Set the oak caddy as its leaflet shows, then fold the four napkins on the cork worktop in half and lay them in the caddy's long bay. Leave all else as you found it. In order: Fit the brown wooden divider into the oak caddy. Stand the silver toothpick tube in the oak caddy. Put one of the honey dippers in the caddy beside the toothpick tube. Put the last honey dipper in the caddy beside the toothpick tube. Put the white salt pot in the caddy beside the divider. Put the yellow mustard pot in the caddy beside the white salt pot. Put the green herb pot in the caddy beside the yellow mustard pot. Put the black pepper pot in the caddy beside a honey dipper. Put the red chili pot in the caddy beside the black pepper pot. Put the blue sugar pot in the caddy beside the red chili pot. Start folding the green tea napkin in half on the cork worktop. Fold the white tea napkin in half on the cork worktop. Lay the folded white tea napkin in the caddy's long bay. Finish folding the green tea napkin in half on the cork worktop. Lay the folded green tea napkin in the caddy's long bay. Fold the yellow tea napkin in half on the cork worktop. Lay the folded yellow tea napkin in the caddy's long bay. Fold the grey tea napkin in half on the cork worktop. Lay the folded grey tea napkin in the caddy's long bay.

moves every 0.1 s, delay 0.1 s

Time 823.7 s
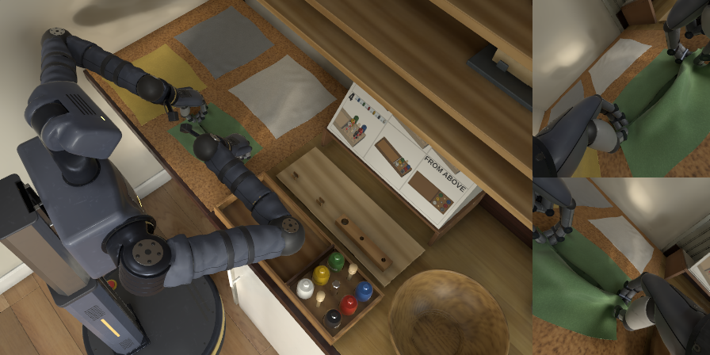C560 R477828455500600500564500576000t516542621i523558624m506557623r490540560l479540555e512783372 L446828491500600500413500450000t516457621i523442624m506443623r490460560l479461554e352775517

Rl500500498 Lr500499498l500499498
Ri499495499m500496498r500501498l500500498 Lt501493497m500504499r500499498
Rt501509497l500501498 L500501500t501492497i499506498m500504499l500499499
Rr499501499 Lr499499499l500499499
Rm500495499r499501499
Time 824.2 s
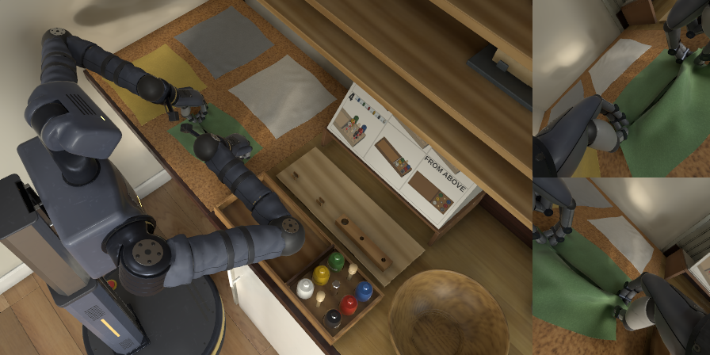C560 R477828455500600500564500577000t516542622i523557624m506557623r490541557l479541552e512783372 L446829491500600500413500450000t516457621i523442624m506444623r490459557l478459551e352775517

Ri499495498l500501499 Lm500504498r500499499
Rt501510496r500501499 Lr500498499
Ri499494498r500501499
Rr500501499
L500500500
R500499500r500501500 L500499500
R500497500m500495497 L500497500
R500494500 L500494500
R500491500 L500491500
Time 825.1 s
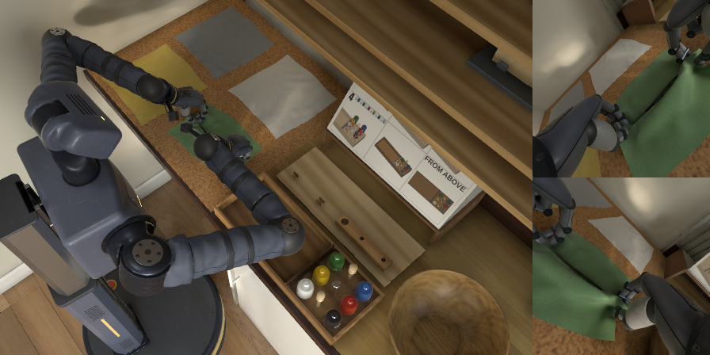C560 R477828455500600500564500576000t516541622i523557624m506556624r490543556l478542551e512783372 L446828491500600500413500450000t516457621i523442625m506444623r490457556l478459551e352775517

R500490500m499495498 L500490500
R500489500 L500489500
R500488500 L500488500
R500488500 L500489499
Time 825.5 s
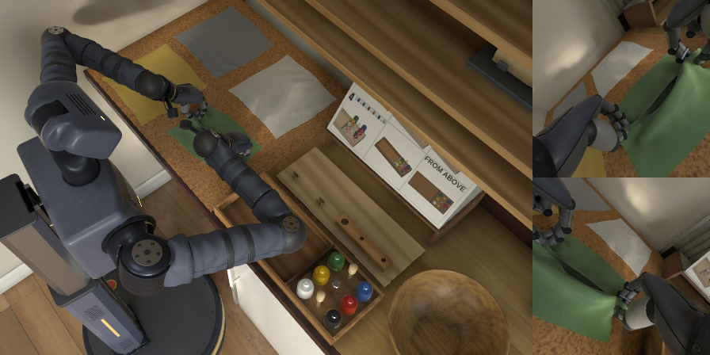C560 R477824455500600500564500576000t516542622i523557624m506556624r490543556l478542551e513781373 L446824491500600500413500450000t516457621i523442625m506444623r490457556l478459551e352773517

R500490500 L500490499
R500492500 L500491500
R500494499 L500494500
L500497500
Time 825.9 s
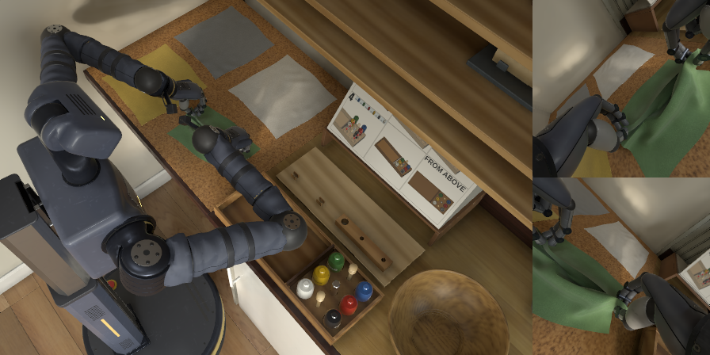C560 R477819455500600500564500577000t516542622i523557624m506556624r490543556l478542551e513778374 L446819491500600500413500450000t516457621i523442625m506444623r490457556l478459551e352772518

R500499500
hold
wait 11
R500501500 L500501500
R500502499 L500502500
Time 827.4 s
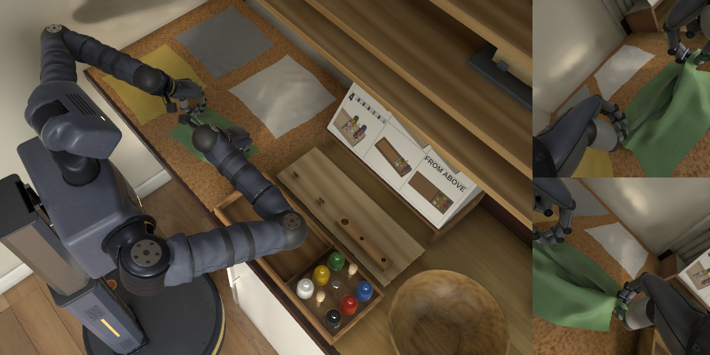C560 R477819455500600500564500577000t516542622i523557624m506556624r490543556l478542551e513778374 L446819491500600500413500450000t516457621i523442624m506444623r490457556l478459551e353772518

R499505499 L501505501
R499508499 L501508501
R499510499 L501510501
R499512499 L502511501t500491497
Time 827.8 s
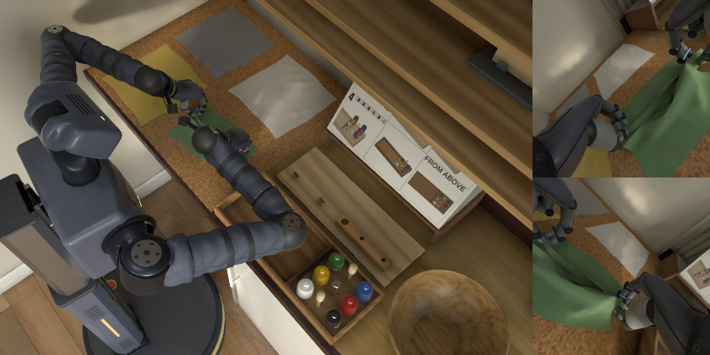C560 R477821455500600500564500577000t516542622i523557624m506556624r490543556l478542551e513779373 L446822492500600500413500450000t516457621i523442624m506444623r490457556l478459551e353773517

R499512499 L502511501
R499510499 L501511501i499506498
R499509499 L501509500m499504499
R499508499 L501507500
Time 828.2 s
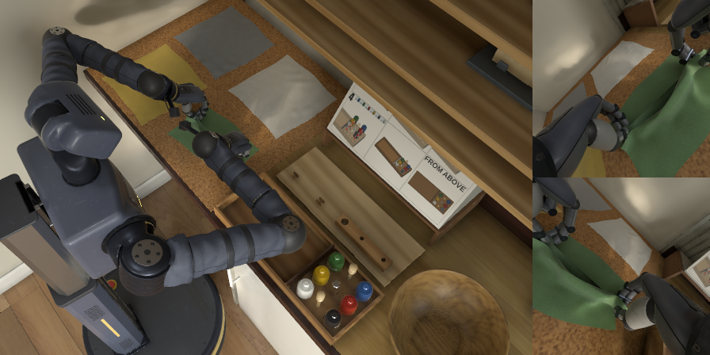C560 R477826454500600500564500577000t516542622i523557624m506556624r490543556l478542551e513781373 L447826492500600500413500450000t516456622i523442625m506444623r490457556l478459551e353775517

R500506500 L500506500i499507498
R500504500 L500505500m500505498
R500503500
L499502500
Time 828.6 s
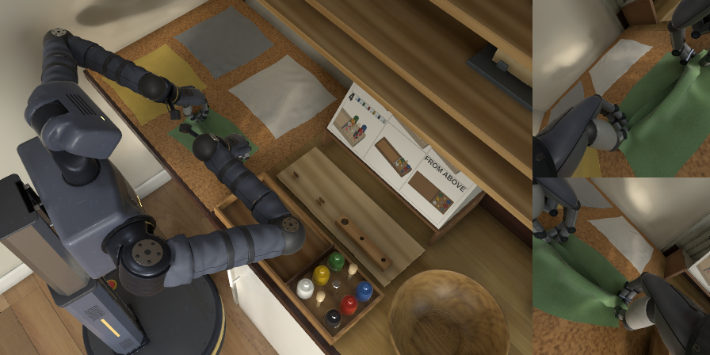C560 R476828454500600500564500576000t516542622i523557624m506556624r490543556l478542551e512782373 L447828492500600500413500450000t516456622i523443625m506444624r490457556l478459551e353775517

R500502500 Lt501490497
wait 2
Lt501490496i499508498m500506498
Rt501510497 L500502501
Rt501509497i500495498 Lt500495498i499506498m500504498r500501502l500501501
Rm500495498 Lt499504501i499500499m500499500r500501504l500501503
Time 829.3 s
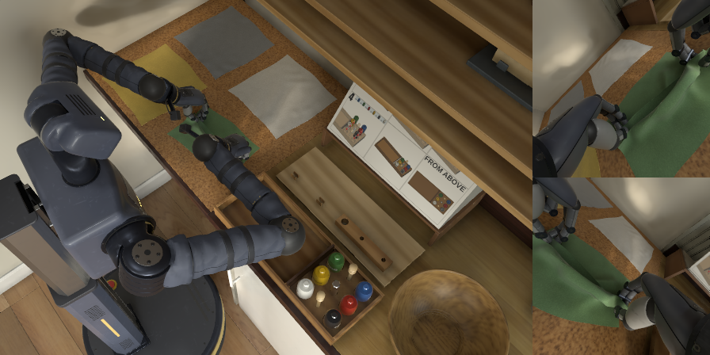C560 R476828454500600500564500576000t516542622i523557624m506556624r490543556l478542551e512782372 L447828492500600500413500450000t516456622i524443625m506444624r490457556l478459551e353775517

Rt500504499i500497499m500497499r500499502l500499501 Lt499510502i499497500m500496501r500504507l500501505
Rt499497501i500501500m500501500r500499504l501498505 Lt499511502i500496500m500495501r500502507l501501504
Rt499492502i500503501m500504501r500497507l501499506 Lt499511502i500496501r500501505
Rt499488502i500506501m500506501r500498507l501498507 Lt500512502i500494501m500494501r500499503l500500502
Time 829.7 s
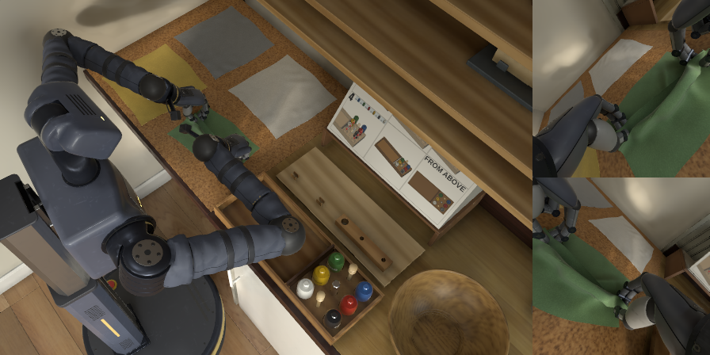C560 R477828454500600500564500576001t516541623i524557624m506557624r490542558l478541552e512782372 L447829492500600500413500450005t515461623i523441625m506442625r490460563l478460556e353776517

Rt499489501i500507501m501507501r500499505 Lt500513501i500494500m500494500r500500502l500500502
Rt500492501i500507501m501507501r500500502 Lt500511501i500494500m500494500
Rt500494501m501506501r500500502l500500501 Lt500509500l500500502
Rt500492501i500507501m500508501r500500501 Lt499510500i500494500m500494500
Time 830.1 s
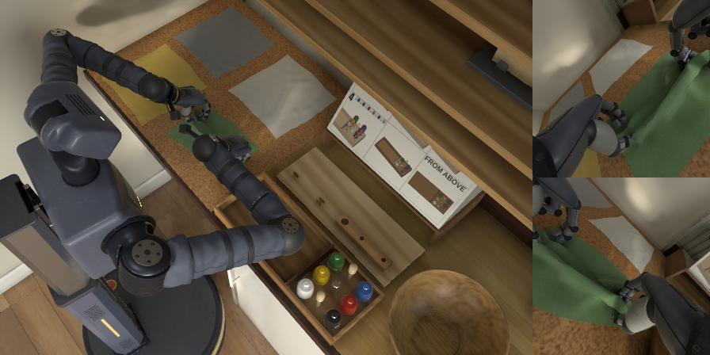C560 R476828454500600500564500576018t515530624i523564625m507564625r490540565l479539559e512782372 L447828492500600500413500450022t515471624i523435625m506435625r490460566l478460558e353776517

Rt500492500 Li500494501
Ri501506500m500506500 Lt500507501i501494501m500495501l501501501
Rt500495500 L500501500t501497500i500499500m500501500l501501500
Rm500502500 Lt501487498i500504499m500506499r500500498l501500498
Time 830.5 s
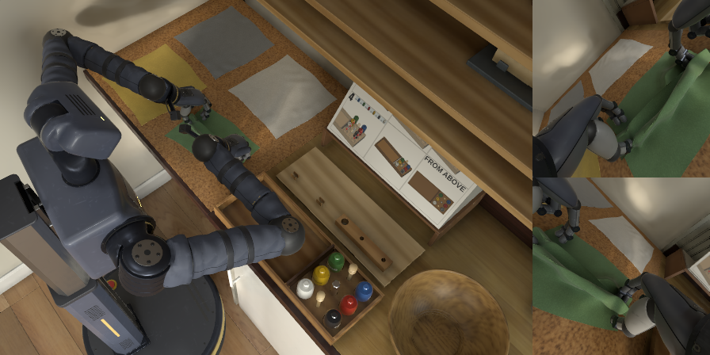C560 R476828454500600500564500577031t515523624i524569625m507570625r490540566l479539560e512783372 L447828492500600500413500450033t515479624i523432625m506430625r490460566l479461560e353776517

Rt501505500i500498500m500499500 Lt502480496i499508499m500509498r500500497
Rt501513498i499493499m499495499r500500497l500500498 Lt502480496i499508499m500508498r500500497l501500497
Rt502519496i499490498m499492498 Lr500500497l501500497
Rl501500498 Lt500497500l500500498
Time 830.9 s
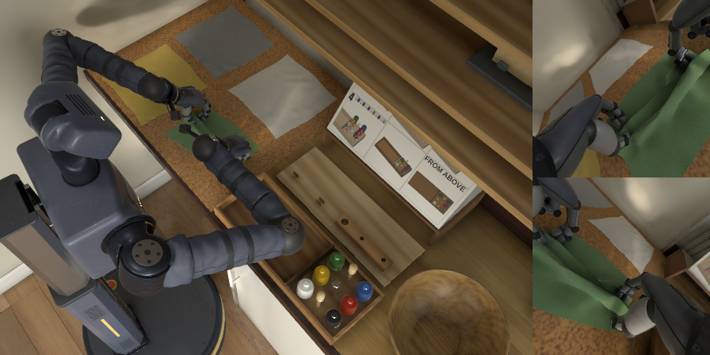C560 R476828454500600500564500576027t515526624i524568625m506569625r490540565l479539559e512782372 L447829492500600500413500450009t516462621i523437624m506438623r490460564l479461557e353776517

Rt500504498i500498499m500498499 Lt499504502i501500500m500498501r500500499l500499500
Rt499491502i500505501m501504501r500500502l500500501 Lt499512503i501495501m500493502r500500502l500500502
Rt499484503i501509502m501507502l500500502 Lt499517503i501492501m500491502r500499504
Rt499486503 Lt499514502i501491501m500493501
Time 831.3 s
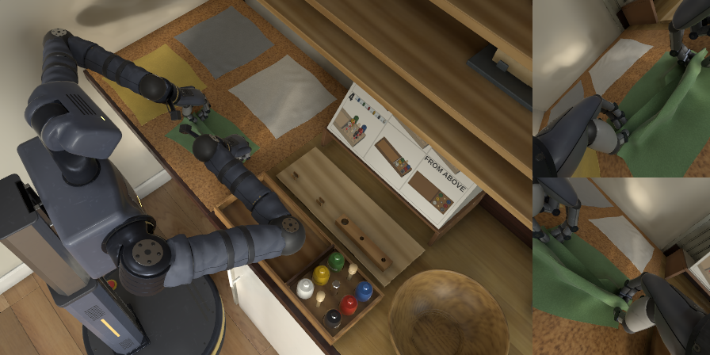C560 R476829454500600500564500576015t516534622i523564624m506565624r490540564l479539558e512783372 L447829492500600500413500450014t516465623i523437624m506435624r490460563l479460557e353776517

Ri501506501r500500502 Lt499512501i501492501m500495501r500500502l500500502
Rt500496501i500505501m500502501r500500501 Lt499509501i500494501
Rt500497501 Li500495501m500497501
Rt500494500i500506500m499505500 Lt500509501i500491501m500494501
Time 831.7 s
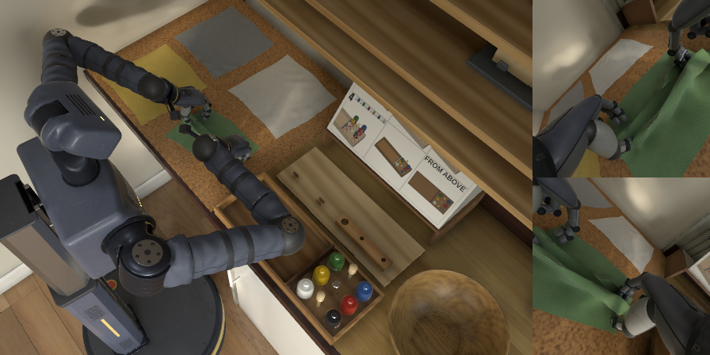C560 R476828454500600500564500577030t515525624i524570625m507569625r490540566l479539559e512782372 L447828492500600500413500450030t515476624i524431625m506431625r490460566l479461559e353775517

Rt500493500i500506500m499506500 Lt500508500m500494500
Ri500504500m500506500 Lt500508500i500492500m500494500
Rt500496500i500499500
Rt500494500i500501500m500506501 Lt500505500i500492500m500495500
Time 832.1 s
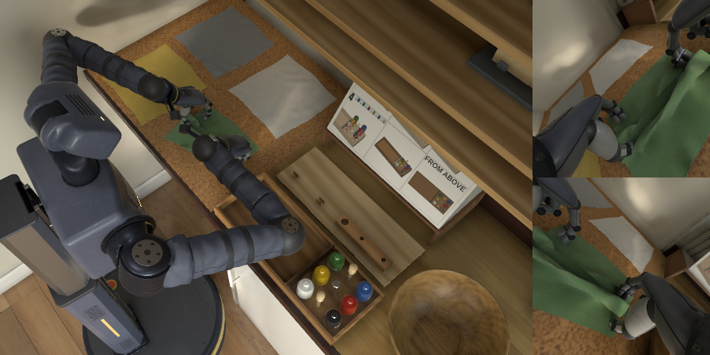C560 R476828454500600500564500576042t515518624i524576626m506575625r490540566l479539559e512782372 L447828492500600500413500450044t515484624i523425625m506425625r490460566l479460559e353775517

Rt500498500 Li500493500m500495500
Rt500496500i500504500m500508500 Lt500507500i500491500m500492501
Rt500498500i500504500m500507500 Lt500507500
Rm500506500 Li501495500
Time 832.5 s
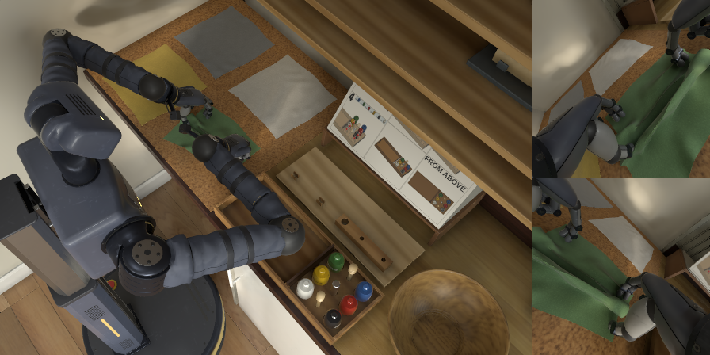C560 R476828454500600500564500577049t515515624i524578626m506580625r490540566l479539559e512782372 L447828492500600500413500450054t515488624i523417625m506420625r490460566l479460559e353776517

Lt501500500m500497500
Rm500502501 Lt500490500i500504500m500502500r500500499
Rm500501501 Lt501482499i499509500m500506499r500500497l500500497
Rm500500501 Lt501478498i499511500m500508499
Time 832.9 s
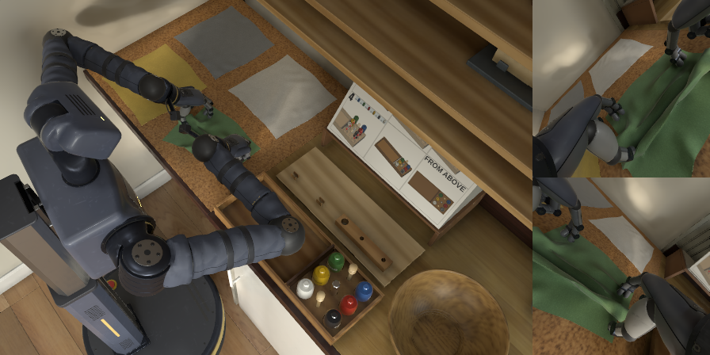C560 R476828454500600500564500577052t515514624i524579626m506583625r490540566l479539559e512782372 L447829492500600500413500450058t515490624i524414625m506420625r490460566l479460559e353776517

Lt501482497i499509499m500507498r500500497
Rm500499500 Lt500492499i500508500m500505500r500500497l501499498
Lt499500500l501499498
Lt499504501i500504500r500500497l501499498
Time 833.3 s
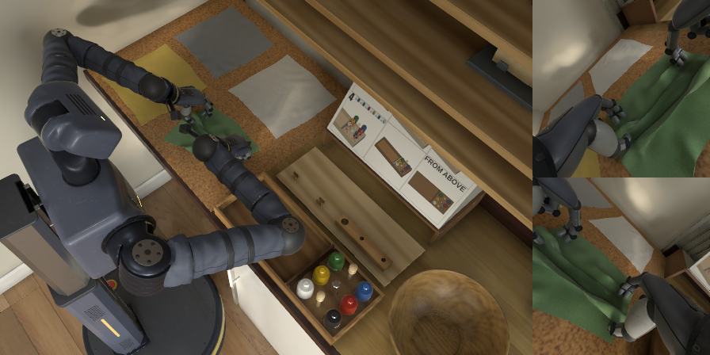C560 R476828454500600500564500576052t515513624i524580626m506581625r490540566l479539559e512782372 L447828492501600500413501450028t516469622i523423625m506429624r491460561l479460555e353776517

Li500504500m500501501r500499498l500500498
Rt500501500m500499500 Lt500503501
Lt500502501r499499500l500500501
Rm500498501 Lr499499502
Lt500501500l500501502
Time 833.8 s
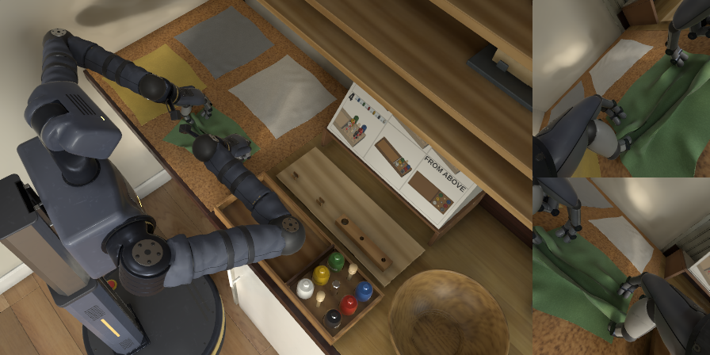C560 R476828454500600500564500577052t515513624i524580626m506581625r490540566l479539559e512782372 L447828492501600500413501450031t515473624i524424626m506430625r490459559l479460553e353775517

Lt500501500r500500502l500501502
Rt500499500 L499500499r500501502l500501502
R499502499500500500500t500498500i500502500m501500500 L499499499t500502500r500500502
R498501498501500500500 L500496500t500505501i500500499m500496501r500500502l500500502
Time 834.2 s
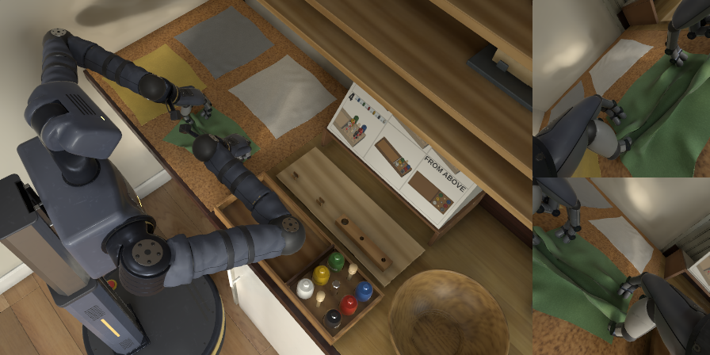C560 R477828454501600500564499576052t515513624i524580626m506581626r490540566l479539559e512782372 L447828492500600500413500450032t515475624i524426626m506430625r490459563l478461557e353775517

R497501497501500500500t500497500i500503500m500503500 L500493500t500508501i500497500m500493501r500500502
R497501497501499499500t500497500 L500491500501500499500t500511500i500493500m500489500r500500502l500500502
R497501497501500499500t500494500i500503500m500504499 L500492500t500506500i500497500m500494500r500500502
R497501497501500499500t500492500 L501492500t500506500i500496500m500495500
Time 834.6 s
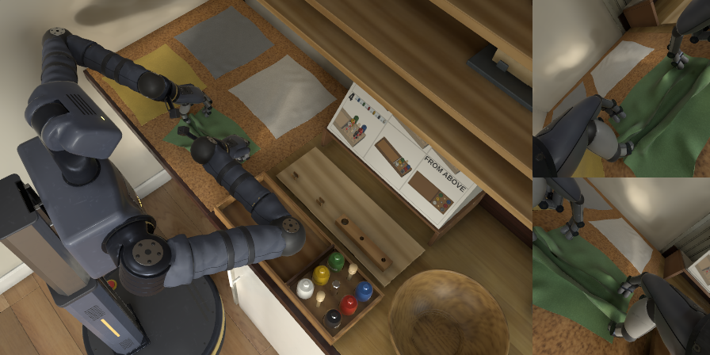C560 R476828454502600502564497577054t515514624i524583626m506583626r490540566l479539559e512783372 L447826492501600501413501450047t515484624i524421626m506422626r490459565l478461559e353775517

R496501497501500499500t500490500i500503500m500503500e499505499 L502493501t500504500i500497500m500497500l501500501
R496501497t501490500 L504494502500500499500
R496502497t501490500i500502500m500502500 L505496504i500498500m500498500
R497502497t501491500 L505498505
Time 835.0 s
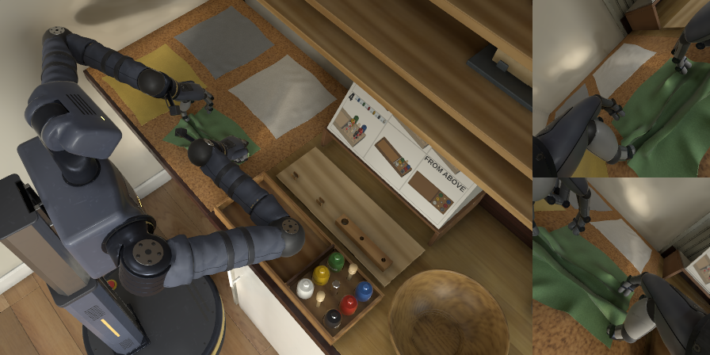C560 R475828453502600503564496577064t515508624i524586626m507587625r490540566l479539559e512784372 L448823493502600501413502450055t515488624i524418625m506418626r490459566l479461560e353774517

R496502497t501491500i500502500m500502500 L506499505501500500500t500501500i500499500m500499500
R496502496t501491500 L507498505i500499500
R496502496t501492499i500503500m500502500 L507498506500500499500t500502500i500499500m500499500
R496502496t501493499 L506499506500500499500
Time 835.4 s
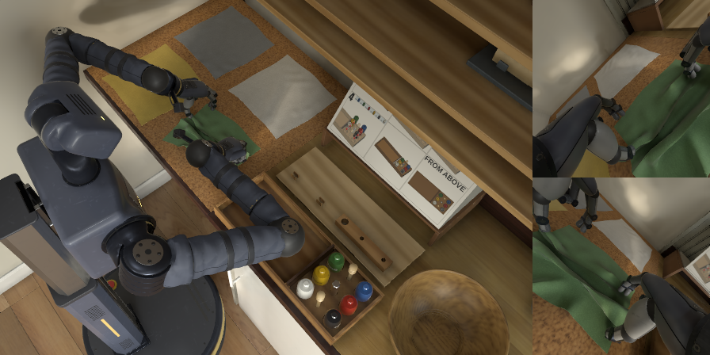C560 R473828452502600503564496577071t515503625i524589626m507589625r490540566l479539559e512784372 L451822496502600501413503450058t515489624i524417625m506417626r490459566l479461560e355775518

R495502496t500492499i500503500m500502500 L506499506i500499500m500499500
R496501497 L507499505
R496501497t500493499i500502500m500503500 L508499506501500499500t500501500i500499500m500499500
R496501497 L509499508i500499500
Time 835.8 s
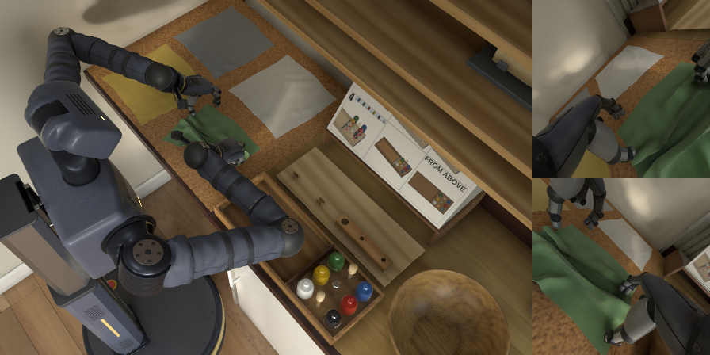C560 R472828450502600503564496577079t515497624i524592626m507591625r490540566l479539559e512784372 L454822498503600502414504450060t515491624i524416625m506416626r490459566l479461560e357775518

R496501497t500496499i500502500m500503500 L509499509i500499500m500499500
R496501497 L509500509
R496500497i500503500m500502500 L509500508t500501500i500499500m500499500e505498502
R496500496t501497500 L510500509500500499500i500499500m500499500
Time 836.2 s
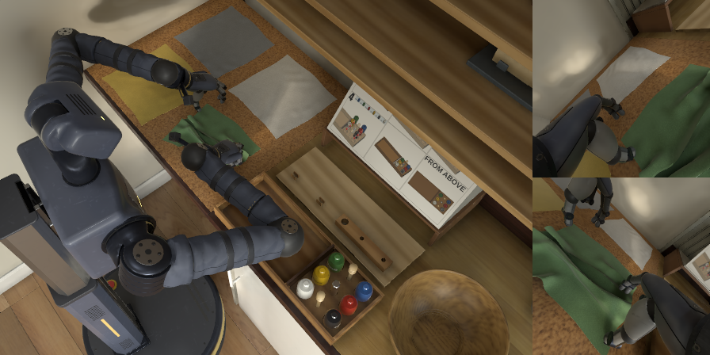C560 R471828450502600503564496577083t515496624i524593626m507594625r490540566l479539559e512785372 L458822502503600502413504450061t515491624i524415625m506415625r490459566l479461560e359776518

R497500497m500502500 L510500509
R498500497 L508500507
R497500498i500501500 L506500506t500501500i500499500m500499500
Rt500500501 L504500504501500499500
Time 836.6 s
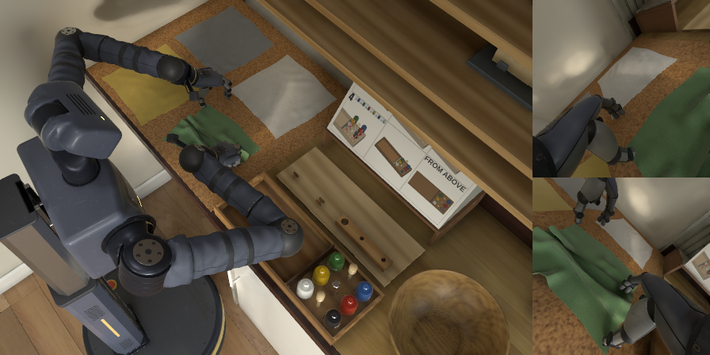C560 R469828448502600503564496577087t515494624i524596626m507596625r490540566l479539559e512785372 L462822506504600502413504450063t515492624i524414625m506414625r490459566l479461560e362776519

R499500499t500501501 L503499502
Rt500502501
Rt500503501m499499500
R500501500t500509501i499497500m499496500r500500498l500500499 L500500500
Rt500515502i499494501m500493500r500500497l500500497
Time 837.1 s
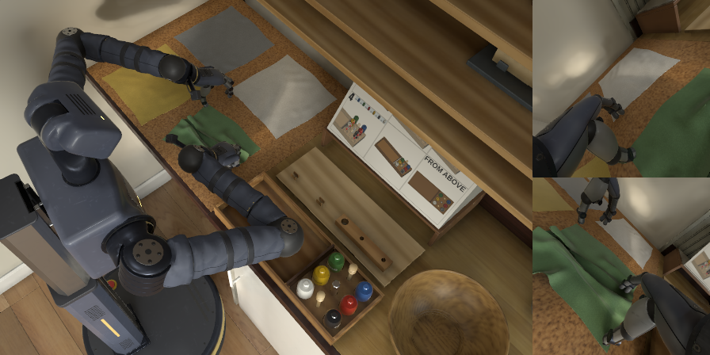C560 R469828448502600503564496577085t515495625i524596626m506595625r490540566l479539559e512785372 L463822506505600503414506450064t515492624i524414625m506414625r490459566l479461560e362776519

R500501500t500518501i499492501m500492500r500500497
R500501500t500514501i500495501m500495500r500500497l501500497
R500501499t500507500i500499500m500499500r500500497
R500502497t500502499r500500497l501501498 L500501501
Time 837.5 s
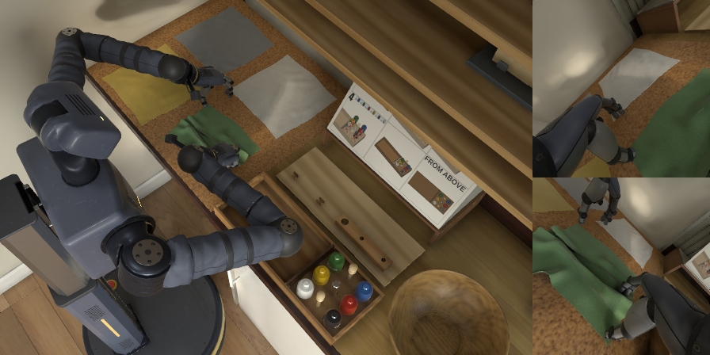C560 R468828447502600503564497577068t515505626i523589627m506587625r490540562l479539556e512785372 L462822506505600503414506450064t515492624i524414625m506414625r490459566l479461560e362776519

R499502496t500500499i500502499m500502500r500500497l500500498 L500500502
R498501494t500499499m500501500r500501498l500501498
R497501493i500499499m500499500l500501500 L500500501501500499500
R496499493t499498500m500498500r499501501
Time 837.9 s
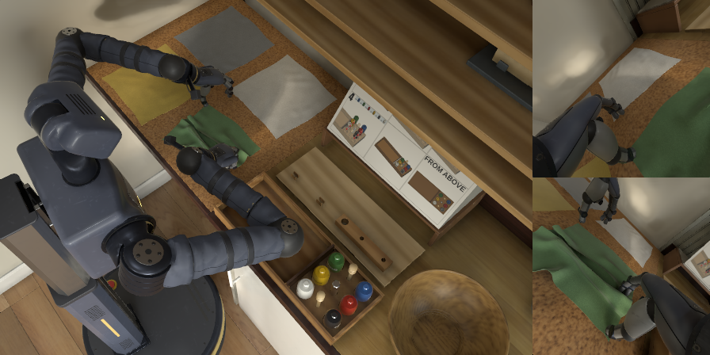C560 R468828446502600503564496577067t516507625i523590626m506589625r491540559l479540554e512785372 L462822507505600503414506450064t515492624i524414625m506414625r490459566l479461560e362776519

R497496495i500498500m500498500r499501502l500500502e502492502 L500500500
R498491497501500499500i501498500m500498500r500500503l500499502e504485503 L500500501500500499500
R500488500i501499500m500499500l500500502e504485503 L501500502
R503487503t500498500i500502500m500503500r500500502l500499502e503488502 L501500501501500499500
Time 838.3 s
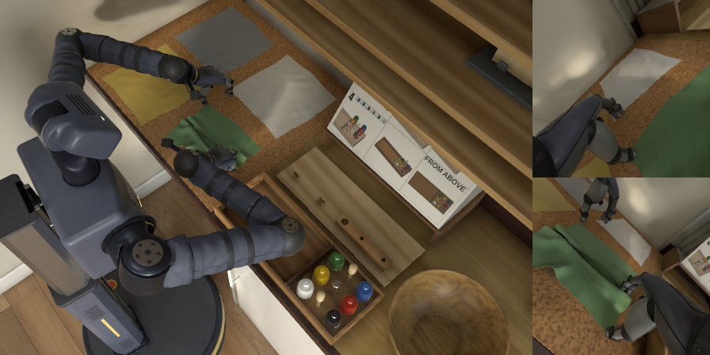C560 R467826444503600504564495577067t515505625i524588626m506587625r490541561l479540555e513781372 L463822507506600504414508450064t515492624i524414625m506414625r490459566l479461560e361776519

R507489507t500495500i500506500m500507500r500500502l500499503 L501500500
R512492511501500500500t500494500i500506500m500508500r500499503
R517495515t500497500i500502500m500503500r500500502 L500501501
R522497520501500499500r500500502l501500501
